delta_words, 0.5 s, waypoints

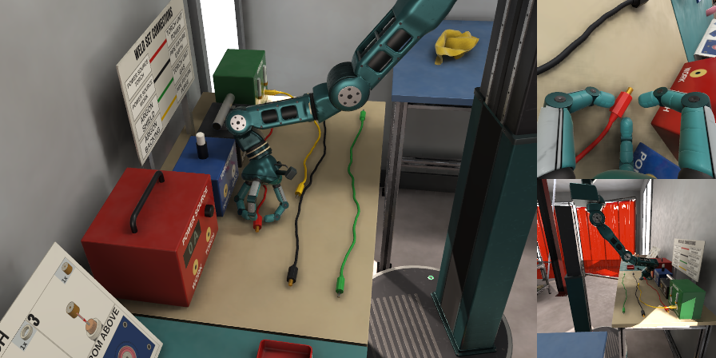R -81 927 1000, -17 72 -68, -93 -35 -14, 38, tips 0 -27 136, 24 14 136, -24 14 136. Base. Camera 943, -3 62 78, 100 5 0

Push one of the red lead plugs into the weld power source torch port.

R down 6 tipaway 0 close 15t500508500i493496500m507496500 B500500501
